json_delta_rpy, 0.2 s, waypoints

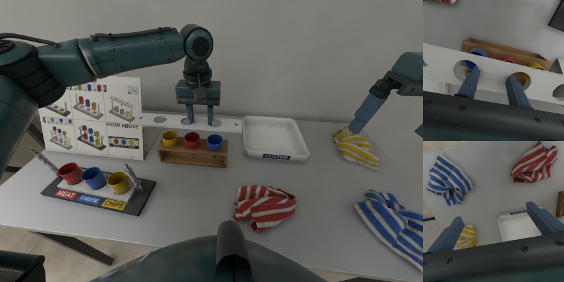R 375 -300 295, 0 0 -100, 0 100 0, 110. L 496 78 192, 1 -1 -100, 2 100 -1, 43. Base. Head 6 43. Camera 112 8 478, 73 7 -68, 10 -100 0

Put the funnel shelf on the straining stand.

{"right": {"position": {"x": -0.1, "y": 0.1, "z": 0.1}}, "left": {"position": {"x": -38.7, "y": 16.2, "z": 7.0}, "rotation": {"roll": 0.4, "pitch": 0.6, "yaw": -1.0}, "grip": 0.34}, "base": {"forward": -0.1, "left": 0.0, "turn_left": 0.0}}
